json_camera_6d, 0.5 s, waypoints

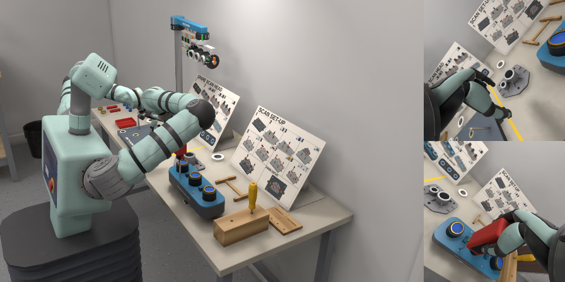R -121 -11 1519, -1 90 44, 89 -19 41, 35, tips 11 14 104, 21 61 105, 4 63 105. L -224 -31 1758, -2 89 46, -91 18 -38, 40, tips 13 -3 105, 13 -75 105, 6 -37 62. Base. Camera 1746, 1 -89 -46
{"right": {"position": [-0.121, -0.011, 1.519], "rotation": [-0.450, -0.395, 0.801, 0.893, -0.189, 0.409], "gripper": 0.035, "thumb": [0.011, 0.014, 0.104], "index": [0.021, 0.061, 0.105], "middle": [0.004, 0.063, 0.105]}, "left": {"position": [-0.224, -0.031, 1.758], "rotation": [0.417, 0.423, -0.805, -0.909, 0.176, -0.378], "gripper": 0.040, "thumb": [0.013, -0.003, 0.105], "index": [0.013, -0.075, 0.105], "middle": [0.006, -0.037, 0.062]}, "base": [0.000, 0.000, 0.000]}

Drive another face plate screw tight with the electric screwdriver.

{"right": {"position": [-0.117, -0.007, 1.521], "rotation": [-0.431, -0.396, 0.810, 0.902, -0.175, 0.395], "gripper": 0.021, "thumb": [0.021, 0.061, 0.080], "index": [0.016, 0.031, 0.093], "middle": [0.003, 0.044, 0.098]}, "left": {"position": [-0.223, -0.030, 1.758], "rotation": [0.406, 0.423, -0.810, -0.914, 0.175, -0.367], "gripper": 0.040, "thumb": [0.013, -0.004, 0.105], "index": [0.013, -0.075, 0.105], "middle": [0.006, -0.037, 0.062]}, "base": [0.000, -0.001, 0.000]}
